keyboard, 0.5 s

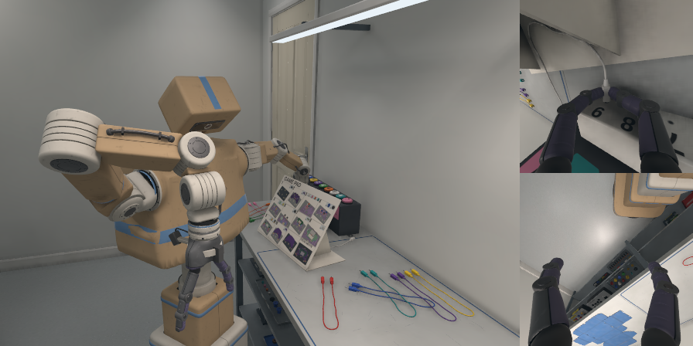R -107 429 617, 0 100 0, 54 0 84, 126, tips 0 -74 146, 0 74 147. L 236 671 1583, 14 87 -48, -25 50 83, 4, tips 0 10 144, 0 -10 145. Base. Camera 699, 0 25 97, 100 0 0

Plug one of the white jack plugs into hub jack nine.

R> a2 s1 L> d11 r1 w3 x4
